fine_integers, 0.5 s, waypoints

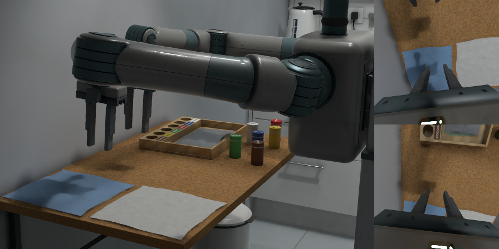R 600 42 890, 6 0 -100, -100 0 -6, 45. L 602 230 888, 7 0 -100, -100 1 -7, 45. Base. Camera -316 1546 1365, 43 -86 -26, -89 -45 1
60050,4193,89048,-21909,21914,-700,4492,60167,22998,88795,-21814,21951,-757,4492,0,0,0

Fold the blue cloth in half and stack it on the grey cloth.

64091,18664,85523,-21980,22367,-78,4492,64448,37578,85333,-22026,22370,-101,4492,-3,-2,1
